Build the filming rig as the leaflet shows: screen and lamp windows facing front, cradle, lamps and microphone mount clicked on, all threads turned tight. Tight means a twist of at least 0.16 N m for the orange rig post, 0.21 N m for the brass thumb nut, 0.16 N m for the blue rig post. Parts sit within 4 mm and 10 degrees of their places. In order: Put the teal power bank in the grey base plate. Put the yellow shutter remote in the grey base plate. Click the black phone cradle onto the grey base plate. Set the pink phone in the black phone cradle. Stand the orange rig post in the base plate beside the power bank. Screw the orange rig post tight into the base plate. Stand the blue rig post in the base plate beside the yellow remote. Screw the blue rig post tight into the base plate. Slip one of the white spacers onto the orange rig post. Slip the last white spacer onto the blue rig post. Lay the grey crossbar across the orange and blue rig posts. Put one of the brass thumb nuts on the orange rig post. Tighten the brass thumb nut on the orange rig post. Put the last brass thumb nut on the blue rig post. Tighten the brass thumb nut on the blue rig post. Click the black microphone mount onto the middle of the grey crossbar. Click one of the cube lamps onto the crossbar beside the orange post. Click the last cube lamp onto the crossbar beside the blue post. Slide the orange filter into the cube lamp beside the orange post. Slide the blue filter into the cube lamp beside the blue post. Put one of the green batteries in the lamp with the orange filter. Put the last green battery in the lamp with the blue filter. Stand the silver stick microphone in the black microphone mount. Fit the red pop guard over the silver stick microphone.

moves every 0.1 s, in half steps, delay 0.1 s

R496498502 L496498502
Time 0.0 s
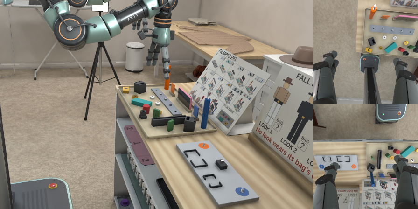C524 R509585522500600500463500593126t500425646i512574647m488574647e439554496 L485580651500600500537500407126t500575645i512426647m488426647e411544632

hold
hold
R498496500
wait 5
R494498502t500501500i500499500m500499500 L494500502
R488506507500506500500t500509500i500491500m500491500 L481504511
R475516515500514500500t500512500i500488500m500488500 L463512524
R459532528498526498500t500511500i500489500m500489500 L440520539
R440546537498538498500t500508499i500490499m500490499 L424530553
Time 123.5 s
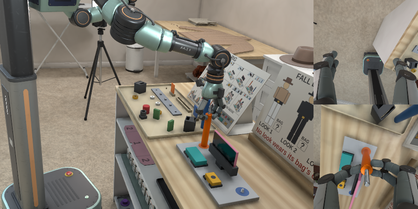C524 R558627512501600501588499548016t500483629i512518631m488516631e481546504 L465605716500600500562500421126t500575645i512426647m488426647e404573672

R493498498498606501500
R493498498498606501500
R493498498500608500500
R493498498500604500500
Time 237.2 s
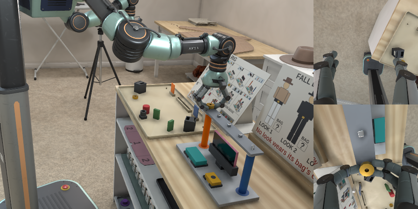C524 R559617513499600500403499476024t500479629i512520631m488520631e486553481 L468605685500600500562500421126t500575645i512426647m488426647e407574641

R496498499499506498500t500506497i500494497m500495497
R498498499499530498500t500504498
R498496499502558499500t500505498i500495498m500495498
R496496499502586499500t500506497i500494498m500494498
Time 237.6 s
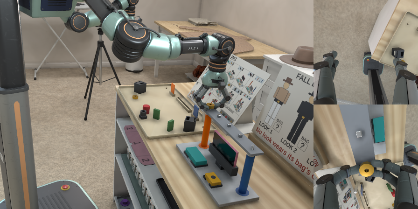C524 R559617513500600500400500491020t500481628i512518630m488519629e486553480 L468605685500600500562500421126t500575645i512426647m488426647e407574641

R496498499500604500500
R496498499500610500500t500508496i500492497m500492497
R495498497500612500500
R495496497500610500500
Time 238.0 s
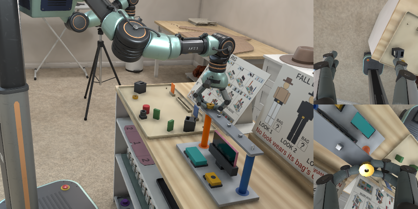C524 R558617512500600500429500570019t500482628i512518630m488518630e486553480 L468605685500600500562500421126t500575645i512426647m488426647e407573641

R496496499502612499500t500509496i500492497m500492497
R496498499502612499500
R496498499500614500500
R494496500500614500500
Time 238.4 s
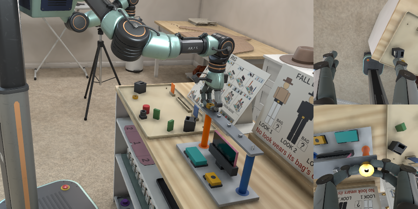C524 R558617512500600501493499600019t500482628i512518630m488518630e485552479 L468605685500600500562500421126t500575645i512426647m488426647e407574641

R494498502500614500500t500508497i500493498m500493498
R496498501502612499500t500508496i500493497m500493497
R494498502502614499500t500509496i500492497m500492497
R494498502500614500500t500511495i500491496m500491496
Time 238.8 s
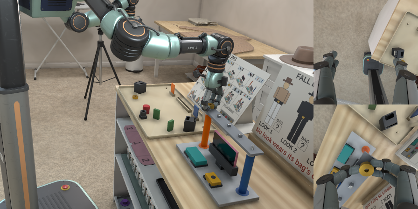C524 R558617512501600501570498571019t500482628i512518630m488518630e485551478 L468605685500600500562500421126t500575645i512426647m488426647e407574641

R496498501500614500500t500509496i500492497m500492497
R496498501500612500500t500510495i500491496m500491496
R496498501502612499500t500509495
R497498503502614499500t500507497i500493497m500493497
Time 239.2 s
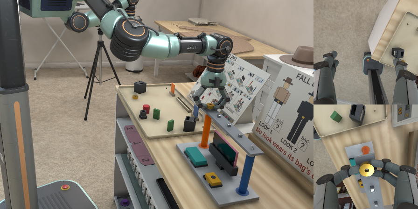C524 R558617513501600500600499496019t500482628i512518630m488518630e485552478 L468605685500600500562500421126t500575645i512426647m488426647e407574641

R497498503500616500500t500506498i500494498m500494498
R499498502500618500500t500506497
R498498501500618500500t500508496i500493497m500493497
R498498501500618500500t500509495i500492496m500492496
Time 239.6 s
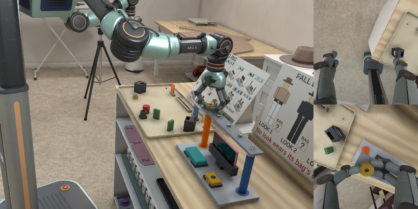C524 R558617513501600499561499421019t500482629i512518630m488518630e485553479 L468605685500600500562500421126t500575645i512426647m488426647e407574641

R498498501502618499500
R498498501502622499500t500507496i500493497m500494497
R498498501500618500500
R498498501500612500500t500504498i500496498m500496498
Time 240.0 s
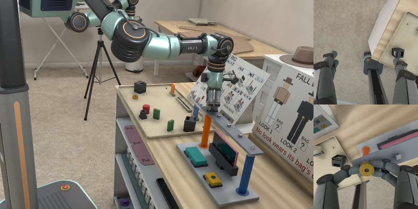C524 R558617513500600499478500402019t500482628i512518630m488518630e486553480 L468605685500600500562500421126t500575645i512426647m488426647e407574641

R498498501500590500500t500501500i500499500m500499500
R498498499500562500500t500499500i500501500m500501500
R498498499500530500500t500498500i500502500m500502500
R498498501500500500500t500497500i500504500m500503500
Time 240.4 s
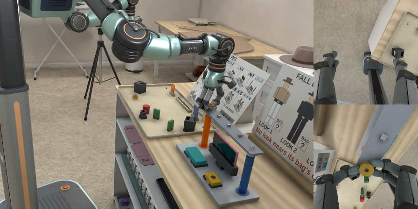C524 R558617513500600499428499430022t500480629i512519630m488519630e486554481 L468605685500600500562500421126t500575645i512426647m488426647e407574641

R496498501499466498500t500497500i500504500m500504500
R496496501499436498500t500497500
R496496499500408500500
R494496500500390500500i500501500
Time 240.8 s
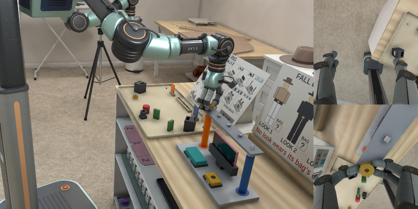C524 R558617513500600499454499411029t500477629i512523630m488523630e486553480 L468605685500600500562500421126t500575645i512426647m488426647e407574641

R494496500500382500500t500499501
R496496499500380500500
R496496499500382500500
R496496499500382500500
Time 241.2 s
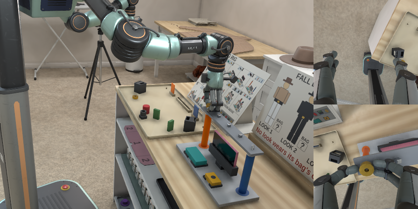C524 R558617513501600500548499412031t500476629i512523631m488523630e485553479 L468605685500600500562500421126t500575645i512426647m488426647e407574641

R496496499500384500500
R496496499500388500500
R496496499500386500500
R496496499500384500500
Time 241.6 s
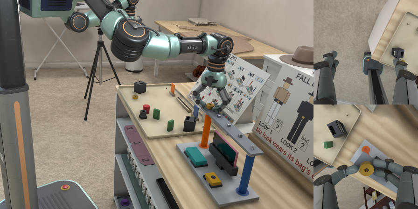C524 R558617513501600500595499467031t500475629i512523631m488523630e485552479 L468605685500600500562500421126t500575645i512426647m488426647e407574641

R497496497500386500500
R497498497500388500500
R498498499500388500500
R498496499500388500500
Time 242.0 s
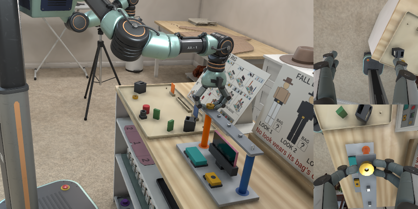C524 R558617512500600500587500549031t500475629i512523631m488523630e485552479 L468605685500600500562500421126t500575645i512426647m488426647e407574641

R498496499499388498500
R498496501499388498500
R498498501498384499500
R498498501498386501500
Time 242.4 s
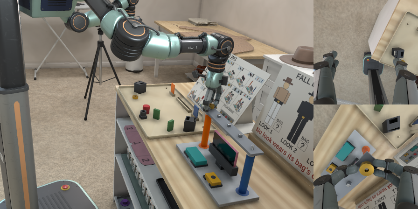C524 R558617512501600500522499597031t500475629i512523631m488523630e485552479 L468605685500600500562500421126t500575645i512426647m488426647e407574641

R498496501500388500500
R498496501500388500500
R498496501500386500500
R498498501500388500500
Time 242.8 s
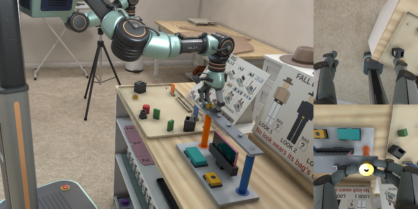C524 R558617512500600500442500582031t500475629i512523631m488523630e486552479 L468605685500600500562500421126t500575645i512426647m488426647e407574641

R499498502499386498500
R497496503499388498500
R496496501500398500500t500506500i500495500m500495500
R496496501500412500500
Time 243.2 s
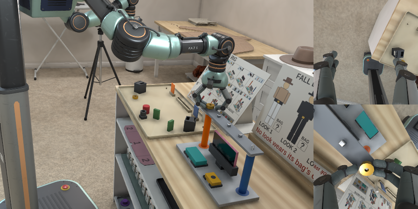C524 R559617513500600500400500504029t500477630i512523631m488523630e486552479 L468605685500600500562500421126t500575645i512426647m488426647e407574641

R496498501500440500500i500495500
R496498501500472500500t500498500i500499500m500500501
Rt500502498i500497499m500497499
Rt500508495i500493496m500492496
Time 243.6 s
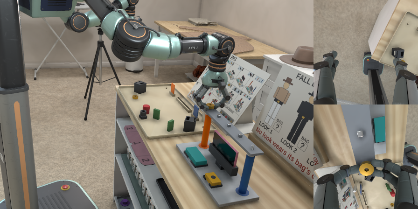C524 R559616513500600501403500477024t500479630i512519631m488520631e486553480 L468605685500600500562500421126t500575645i512426647m488426647e407574641

Rt500511494i500491495m500491495
R498496499499512498500t500508496i500494497m500494497
R498496499499536498500t500508497i500493498m500493498
R498496499500566500500
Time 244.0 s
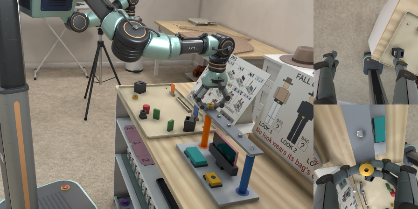C524 R559617513500600500401501484020t500481628i512518629m488518629e486553479 L468605685500600500562500421126t500575645i512426647m488426647e407574641

R498496499500592500500m500492497
R496496499499608498500t500508496
R496498499499610498500
R496498499500610500500
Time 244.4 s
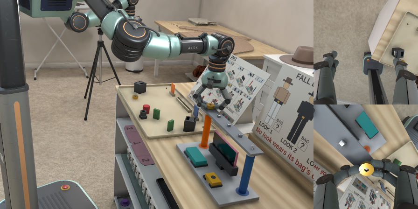C524 R559617513501600500413501550019t500481629i512517630m488518630e485552479 L468605685500600500562500421126t500575645i512426647m488426647e407574641

R496496499502614499500t500507496i500494497m500494497
R496496499501612498500t500508496i500493497m500493497
R496496499499614498500t500507497i500494498m500494498
R496496499500612500500t500509496i500493497m500492497
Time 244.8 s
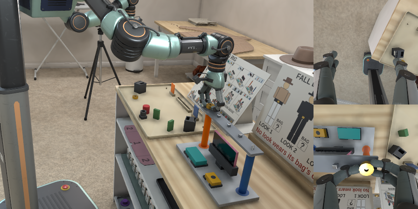C524 R558617512501600499479501598019t500481629i512517630m488518630e485552479 L468605685500600500562500421126t500575645i512426647m488426647e407574641

R496498499500612500500t500507497i500494498m500494498
R496498501500612500500m500494497
R496498501501614498500t500506497i500495498
R496498501501614498500
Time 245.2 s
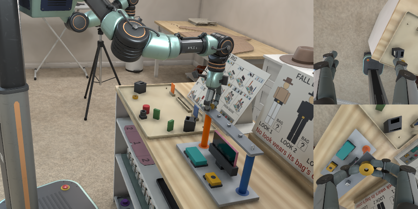C524 R558617512500600499559501581020t500481629i512517630m488518630e485553479 L468605685500600500562500421126t500575645i512426647m488426647e407574641

R496498501500616500500
R496498501500616500500
R496498501500620500500t500507496i500494497
R496498501499616498500t500509496i500493497m500493497
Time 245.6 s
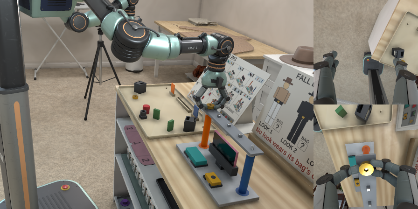C524 R558617513500600499600500509020t500481629i512517630m488518630e486553480 L468605685500600500562500421126t500575645i512426647m488426647e407573641

R496498501499618498500t500508496i500494497
R498496501501620498500t500509496i500493497
R498496501502618499500t500510495i500492496m500492496
R498498501500620500500t500509496i500493497
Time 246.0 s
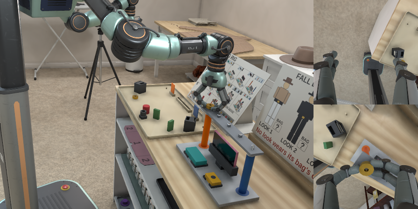C524 R558617513500600500563500422019t500481629i512517630m488518630e486553480 L468605685500600500562500421126t500575645i512426647m488426647e407574641

R498498501500620500500t500508496m500493497
R498496501499618498500
R498496501499620498500t500509495m500492496
R498498501499620498500t500509496m500493497
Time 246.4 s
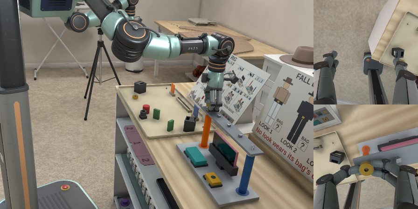C524 R558617513500600500491500400019t500481629i512517630m488518630e486553480 L468605685500600500562500421126t500575645i512426647m488426647e407574641

R498498499500602500500t500504499i500497499m500497499
R498496499502578499500t500499500i500501500m500501500
R498496499500548500500t500498500i500502500m500502500
R498498499500516500500t500497500i500503500m500503500
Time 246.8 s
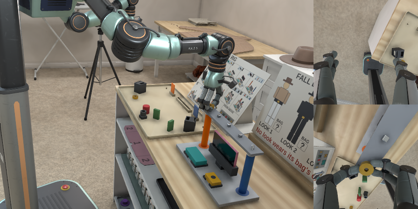C524 R558617513500600500430500428022t500480629i512518630m488519630e486553480 L468605685500600500562500421126t500575645i512426647m488426647e407574641

R496498501500480500500t500496500i500504500m500503500
R496498501500450500500m500503500
R496496501500420500500i500503500
R496496499500398500500
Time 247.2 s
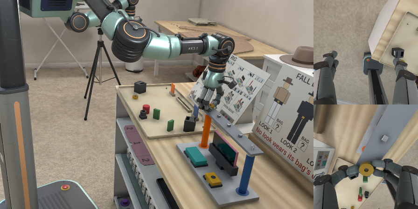C524 R558617513500600500448500415029t500476629i512522630m488522630e486553480 L468605685500600500562500421126t500575645i512426647m488426647e407574641

R494496500500386500500
R494498500500380500500
R496498499499382498500
R496496499499382498500
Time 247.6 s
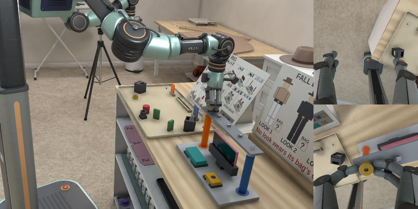C524 R558617513500600500529500404031t500475629i512523631m488523630e485553480 L468605685500600500562500421126t500575645i512426647m488426647e407574641

R496496499500382500500
R496496501500382500500
R496496501500382500500
R498496499500388500500
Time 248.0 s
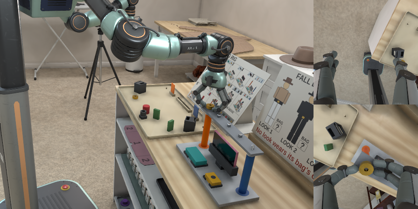C524 R558617513500600500596500471031t500475629i512523631m488523630e485553479 L468605685500600500562500421126t500575645i512426647m488426647e407574641

R497498497500388500500
R497498497500388500500
R496496499498388501500
R498496499498388501500
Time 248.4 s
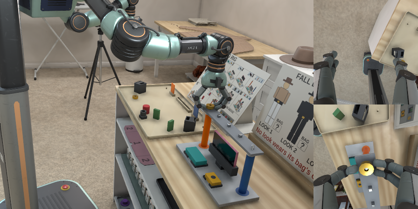C524 R558617512500600500591500542031t500475629i512523631m488523630e485552479 L468605685500600500562500421126t500575645i512426647m488426647e407574641

R498496501500386500500
R498498501500388500500
R498498499500388500500
R498496499500388500500
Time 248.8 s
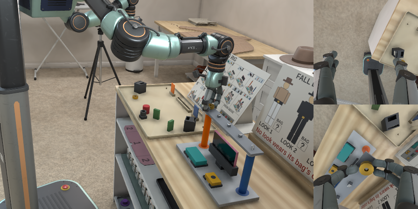C524 R558617512500600500530500596031t500475629i512523631m488523630e485552479 L468605685500600500562500421126t500575645i512426647m488426647e407574641

R498496501500386500500
R499496502498388501500
R498498501498386501500
R498498501500388500500
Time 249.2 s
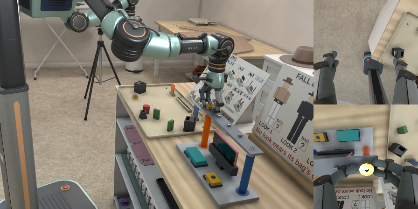C524 R559617512500600499440501580031t500475629i512523631m488523630e486553480 L468605685500600500562500421126t500575645i512426647m488426647e407574641

R498498501500386500500
R496496501500386500500
R496496501500392500500t500506500i500496500m500496500
R496496501498408501500i500495500m500495500
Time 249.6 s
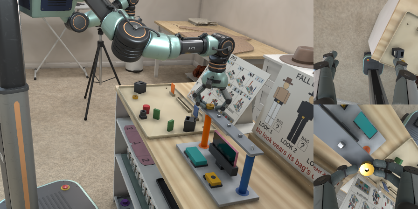C524 R559617513500600500402500519030t500476629i512523631m488523630e486553480 L468605685500600500562500421126t500575645i512426647m488426647e407574641

R496498501500430500500i500495500
R496498501500460500500t500498500i500495500m500501500
Rt500503498i500497499m500497499
Rt500509495i500494496m500492496
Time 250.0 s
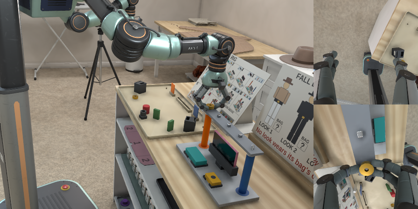C524 R559617513500600500403500476023t500479629i512518631m488520631e486553480 L468605685500600500562500421126t500575645i512426647m488426647e407574641

Rt500510495
R498496501500504500500t500508496i500495497
R498496501500528500500t500509496i500494498m500492497
R496496499499554498500
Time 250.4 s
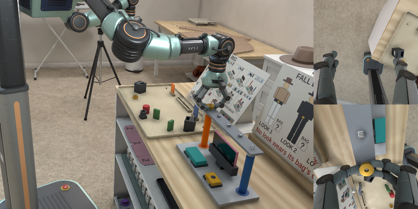C524 R559617513500600500402500479020t500481628i512518629m488519630e486553480 L468605685500600500562500421126t500575645i512426647m488426647e407574641

R496496499499582498500
R496496499500602500500
R496496501500612500500
R496496501500614500500
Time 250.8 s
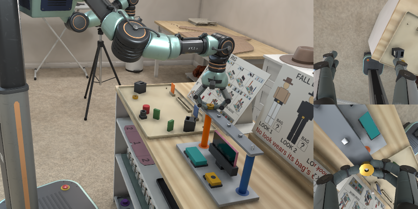C524 R559617512500600499409500541020t500481629i512517630m488519630e486553480 L468605685500600500562500421126t500575645i512426647m488426647e407574641

R496496501500614500500
R496496501500614500500t500510495i500493497m500490496
R496496501500612500500t500511494i500491496m500489495
R496496501499614498500t500512493
